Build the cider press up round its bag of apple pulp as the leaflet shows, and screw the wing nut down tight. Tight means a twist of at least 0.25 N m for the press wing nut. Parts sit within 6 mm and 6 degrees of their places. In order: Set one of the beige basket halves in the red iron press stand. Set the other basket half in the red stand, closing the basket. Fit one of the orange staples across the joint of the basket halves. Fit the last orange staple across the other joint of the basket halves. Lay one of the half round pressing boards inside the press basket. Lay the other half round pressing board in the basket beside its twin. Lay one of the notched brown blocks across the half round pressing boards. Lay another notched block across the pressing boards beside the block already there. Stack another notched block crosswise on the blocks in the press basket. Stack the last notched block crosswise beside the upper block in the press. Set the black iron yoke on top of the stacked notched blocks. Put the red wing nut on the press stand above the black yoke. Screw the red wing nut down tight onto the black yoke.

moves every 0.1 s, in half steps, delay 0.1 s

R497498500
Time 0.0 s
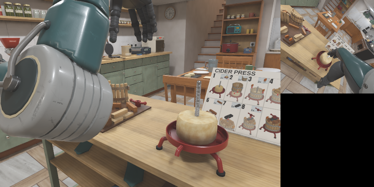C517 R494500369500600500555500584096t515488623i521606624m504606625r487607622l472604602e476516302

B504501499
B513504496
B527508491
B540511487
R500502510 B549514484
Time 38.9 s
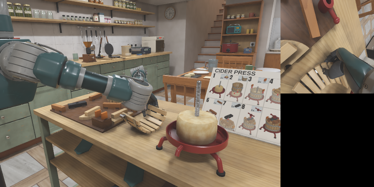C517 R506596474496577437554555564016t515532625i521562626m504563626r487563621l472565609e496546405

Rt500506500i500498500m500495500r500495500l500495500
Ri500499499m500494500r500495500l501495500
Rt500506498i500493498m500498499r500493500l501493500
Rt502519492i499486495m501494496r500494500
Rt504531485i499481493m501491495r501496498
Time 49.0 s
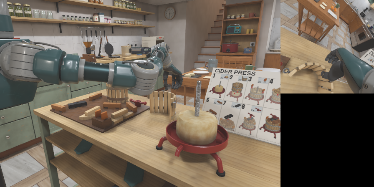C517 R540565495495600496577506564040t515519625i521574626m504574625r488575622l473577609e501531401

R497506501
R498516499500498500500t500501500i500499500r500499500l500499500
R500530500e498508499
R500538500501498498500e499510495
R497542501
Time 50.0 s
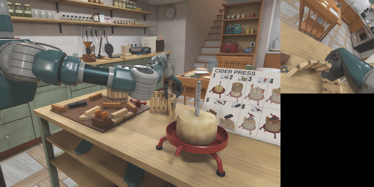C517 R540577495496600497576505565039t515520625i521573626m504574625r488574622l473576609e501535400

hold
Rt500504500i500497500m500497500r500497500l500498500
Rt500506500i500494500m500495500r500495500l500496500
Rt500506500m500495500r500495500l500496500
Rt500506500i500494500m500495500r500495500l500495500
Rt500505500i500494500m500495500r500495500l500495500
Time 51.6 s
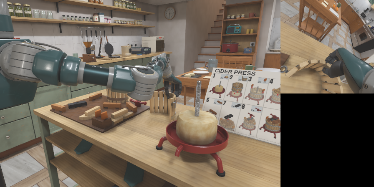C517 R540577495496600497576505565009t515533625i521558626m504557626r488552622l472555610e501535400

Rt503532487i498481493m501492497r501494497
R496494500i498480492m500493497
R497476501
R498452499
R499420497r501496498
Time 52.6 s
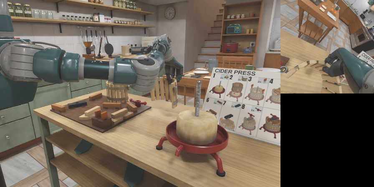C517 R541554492496600497575506566006t516535625i523556627m504556625r488550622l473552609e502526399

R524442428498492503500
R529452417498492503500
R532460407496492502500
R533466401496490502500
R534468399496490502500
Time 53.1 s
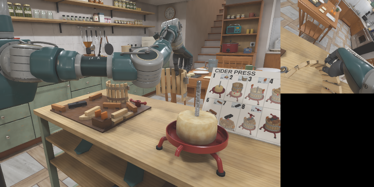C517 R549540473494600495571508570006t516535625i523556627m504556625r488550622l473552609e504520386

R535468398498490503500
R534468399498490503500
R534468397495490504500
R533468398495490504500
R534468399496492502500e495480465
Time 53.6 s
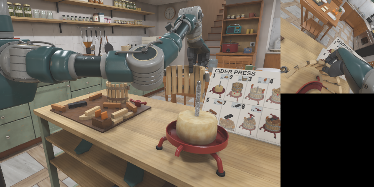C517 R558533447492599492564511576006t516535625i523556627m504556625r488550622l473552609e503518371

R532476407496492502500
R526488418496492502500
R517510445
R508526467497498501500
R501530487
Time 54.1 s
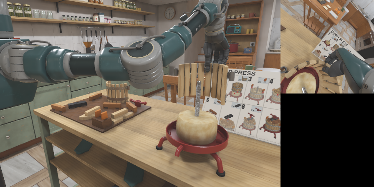C517 R567530425491599490558514580006t516535625i523556627m504556625r488550622l473552609e501515363

R498520496
R496508500
R496500500
hold
hold
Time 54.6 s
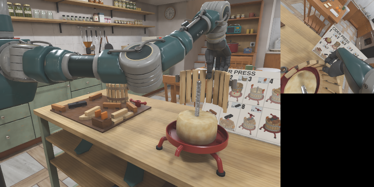C517 R567535423491599489558515580006t516535625i523556627m504556625r488550622l473552609e500516361

R494506499502498501500
R492518498
R491534495503500502500
R491546495
R491556495502500501500
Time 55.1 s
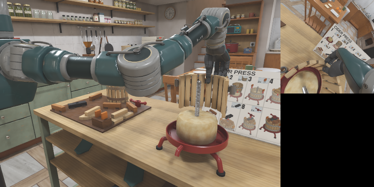C517 R566541423490599491557514581006t516535625i523556627m504556625r488550622l473552609e500518358

R492558498
R493554496t502532486i497480491m500495498
R493548496
R492536493
R492524493
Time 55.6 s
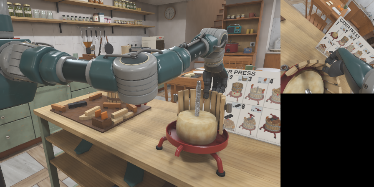C517 R565556422489599491557513581006t516535625i520556627m504555625r488549621l473552609e497520352

R492516493
R491514495
R493512496
R497506498
hold
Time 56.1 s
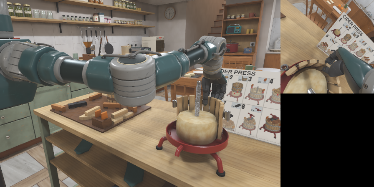C517 R564561420490599491557513581006t516535625i520556626m504555625r488549621l473552609e496521350

R496498500
R496498500
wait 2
R496498500500498500500
R494498499500496500500
R493496500500494500500
R491498499500494500500t501525490i500485494m501497498r500498499
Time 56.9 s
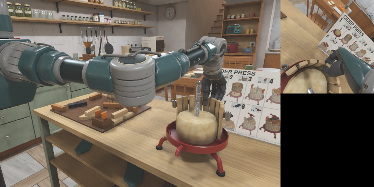C517 R564561420490599491556513582006t516535625i520556626m504555625r488550621l473552609e496521349

Rt500509498i500495499m500499500r500499500
Rt500499500i500501500m500501500r500501500l500501500
Rt500499500r500501500l500502500
Rt500498500i499501500m500502500r500502500l500503500
Rt500498500i499502500m500503500r500503500l500503500
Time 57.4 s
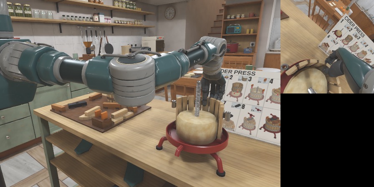C517 R564561420490599491554513583010t516532626i520559627m504557625r488551622l473553609e496521349

Rt500496499i500507499m500506500r500507500l500506500
Rt500493499i501511499m500511500r500514500l500515500
Rt500493499m500510500r500511500l500511500
Ri501505499m500506500r500510500l501508500
Rr500506500l500505500
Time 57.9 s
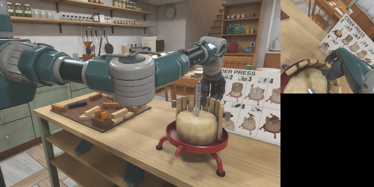C517 R564561420490599491554513583029t516525625i520569626m504569625r488564622l473567610e496521349

hold
R497496501r500502500
R497476501i500499500
R496454500
R489432507
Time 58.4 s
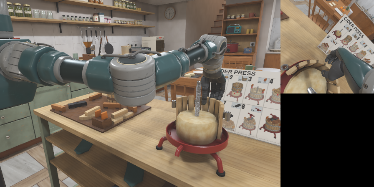C517 R564558420490599491554513583031t515524624i521569625m504569625r487570622l473571610e496521350

R481422516501498498500t500497500i500504500m500503500r500504500l500504500
R467432532t500496500i500505500m500505500r500505500l500506500
R454452545504498498500e502490504
R438478561504498498500
R427494571504498498500
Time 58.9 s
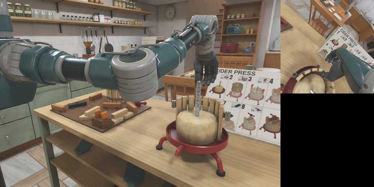C517 R557543428491599493553510584039t515520624i521574625m504574625r487575622l473577610e497519352

R421506581505498496500
R420510583505496496500
R419512585505496496500
R420510583507496497500
R419510582507498497500
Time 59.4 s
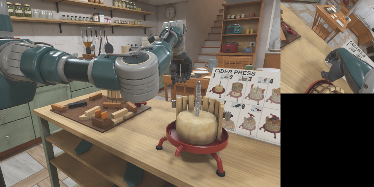C517 R537545449495600496551506586039t515520624i521574625m504574625r487575622l473577610e498520355

R419510582505498496500
R419510582505496496500e513512545
R420510583507496497500
R420510583507496497500
R419512582505498496500
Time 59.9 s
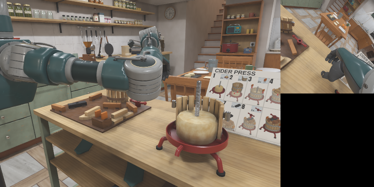C517 R517548470498600502549499587039t515520624i521574625m504574625r487575622l473577610e502524367

R419512582505498496500
R420510583505496496500
R420510583507496497500
R419512582507498497500e495514583
R419512582505498496500e491510585
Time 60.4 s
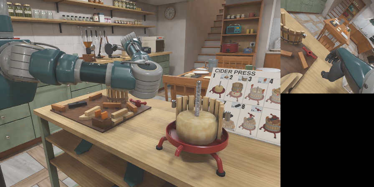C517 R497551492501600506547494588039t515520624i521574625m504574625r487575622l473577610e503529387

R419510582505496496500
R420510583507496497500
R421510581507498497500
R421512581505498496500
R419510582506496494500e464506588
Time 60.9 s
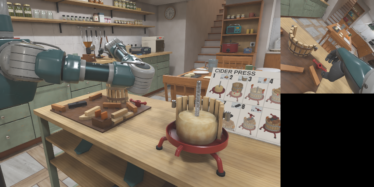C517 R477554513504599510544489589039t515520624i521574625m504574625r487575622l473577610e499532410

R419510582508496495500e459506585
R419510582507498497500e455502583
R420512583507498497500
R422510579507498497500
R431514568507498497500
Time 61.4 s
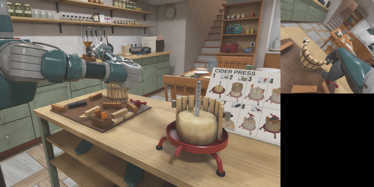C517 R457557535507599515541483589039t515520624i521574625m504574625r487575622l473577610e487533433

R444518555505498496500
R465520535504498498500
R482516515
R493510503
hold
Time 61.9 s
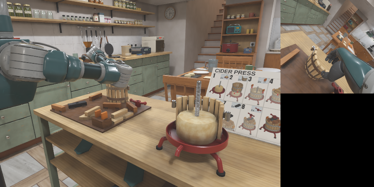C517 R447561545508598518540480589039t515520624i521574625m504574625r487575622l473577610e477536444

hold
hold
R500506500
R501516503t500501500r500499500l500499500
R501532505499500497500i500499500m500499500
R500540504
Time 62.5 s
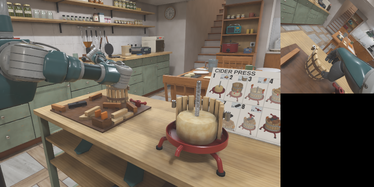C517 R447563546508598518540480589039t515520624i521574625m504574625r487574622l473577610e477537444

R499544502e498514496
R497540501
R498530499
R497520498
hold
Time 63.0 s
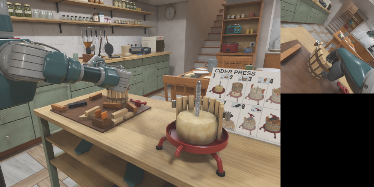C517 R447573546509598518540480590038t515521624i521573625m504573625r487574622l473576610e476541443

R498502499
hold
Rt500505500i500496500m500496500r500495500l500497500
hold
Ri500496500m500496500r500495500l500497500
Rt499504500i500496500m500496500r500495500l500496500
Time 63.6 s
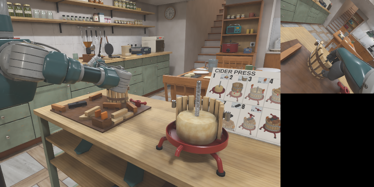C517 R448574546509598518540480589030t516525624i521569625m504570625r487569622l473574610e476541443

Rt499504500i500496500m500496500r500495500l500496500
Rt500504500i500496500m500496500r500495500l500496500
Rt500504500i500496500m500496500r500495500l500495500
Rt500504500i500496500m500496500r500495500l500495500
Rt500504500i500496500m500496500r500495500l500495500
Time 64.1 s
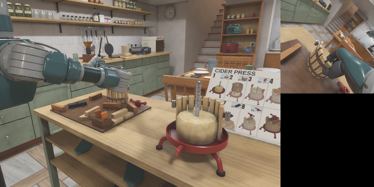C517 R448574546509598518540480589018t515531624i521563625m504564625r487562622l473567610e476541443

Rt500504500i500496500m500496500r500495500l500494500
Rt500504500i500496500m500496500r500495500l500494500
Rt500499500i501500500m500496500r500494500l500494500
Ri500501500m500496501r500500499l500500499
Rm500495500
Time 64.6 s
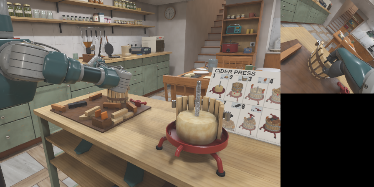C517 R448574546509598518540480590012t515532625i521561626m504557625r487555622l473559610e476541443

Rt500501500m500495500
Rt500506499i500496499m500498499
Rt501515496i500492498m501497498r500499500
Rt501518494i500490497m501496497
R497486501t502520493i499490497m501494497
R497464501t501518493i499490496r500498500
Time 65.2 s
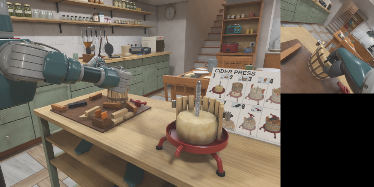C517 R448574546509598518540480589007t516535624i521560626m504555625r487556621l473561609e476541443

R499434495t501520492i499487495m500492496
R503410483t501522491i500485495m500491496r501496499
R515408463t501524490i500484494m500490495r501495498
R528422442t502526489i499483494m501490495e542468465
R540440421500502500500e555474442
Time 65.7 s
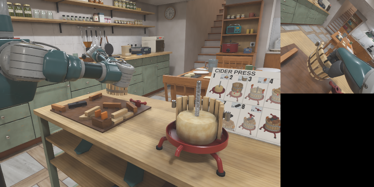C517 R450557541509598518540480590006t516536624i521560626m503555626r488556622l473561609e479535442

R545450408
R547456402
R547456402
R547456402
R547456402t500526488e543482409
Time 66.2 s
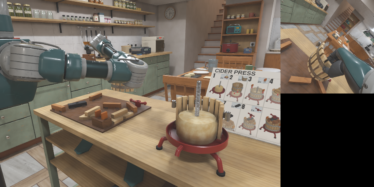C517 R462545518509598518541480589006t517536624i520560626m504554626r488554621l473561609e493531424

R547456402e539478404
R549456403500502500500e532480403
R547456402e526480399
R547456402t499525489i501483493e519478395
R547454402
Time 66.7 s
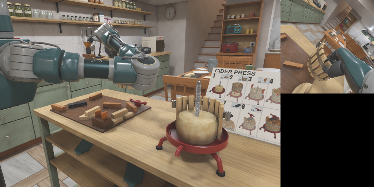C517 R475534493509598519541479589006t517536624i520560626m504555626r488554621l473561609e502526400

R549456403
R549456403i499485494
R546456404
R546456404
R546454404
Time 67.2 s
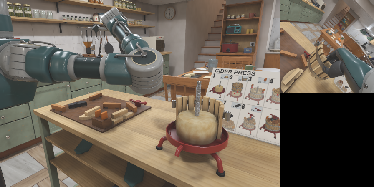C517 R488524468509598518541480589006t517536624i522559626m504554626r488555621l473561609e503520372

R547454402500502500500
R547454402
R547456402
R548456405
R548454405
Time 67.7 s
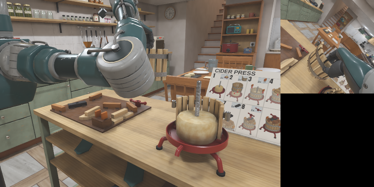C517 R501513442509598518542480588006t517536624i522559626m504554626r488555622l473561609e493514344

R546454404
R546456404e448486439
R546456404
R547456402500502500500
R547454402
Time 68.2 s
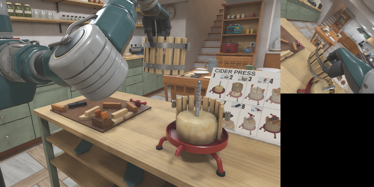C517 R515502418509598518542480588006t517536624i522559626m504554626r488555622l473561609e480509326

R546456404
R544460407t498526489i498485494m500492496r501495498
R540470417
R535482426
R529498436
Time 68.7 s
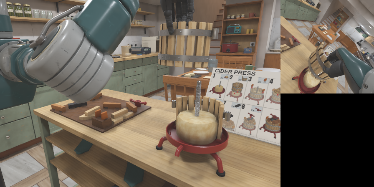C517 R527493394509598518543480588006t516536624i521559626m503554626r488555621l473561609e474508321

R525512447
R518526462
R511540474
R506554482
R501566491
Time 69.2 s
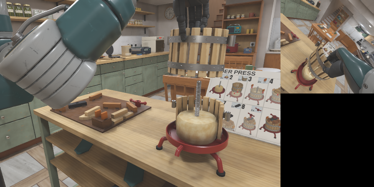C517 R533500383509598518543480588006t516536624i521559626m503554626r488555621l473561609e468508317

R498574499
R497578501
R497578501
R497578501
R496574502
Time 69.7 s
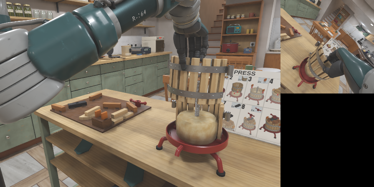C517 R533520382509598518543480588006t516536624i521559626m503554626r488555621l473561609e458511310

R497568501
R497554501
R497536501t498525490
R499518502
hold
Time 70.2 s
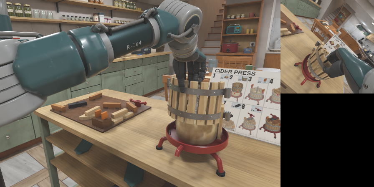C517 R533535382509598518543480588006t516535624i521559626m503554626r488555621l473561609e453512308

R497498501
hold
hold
R502504508502498497500
R505514515504496493500
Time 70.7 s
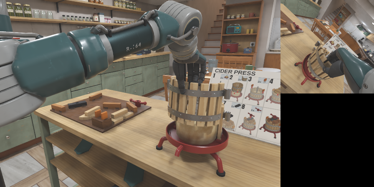C517 R533536382509598518543480588006t516535624i521559626m503554626r488555621l473561609e453513308

R508530519505492491500
R508540519507492492500
R506552513
R502558508501498498500
R500556504
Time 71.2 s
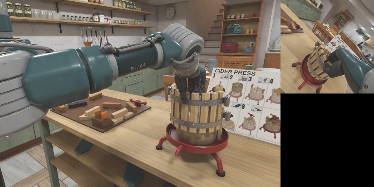C517 R535546386512597522537475589006t516535624i521559626m503554626r488555622l473561609e454515308

R500548504
R501536505
R503526507
R504518509
R502516508
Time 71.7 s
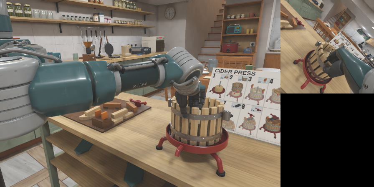C517 R536558387512597522537475590006t516535624i521559626m503554626r488555622l473561609e455517309

R500512504
R499508502
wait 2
R499502502t498519492i500488495m501494497r500496498
Rt499507498i500496499m500498499r500499499
Rt500499500i500501500m500501500r500501500l500501500
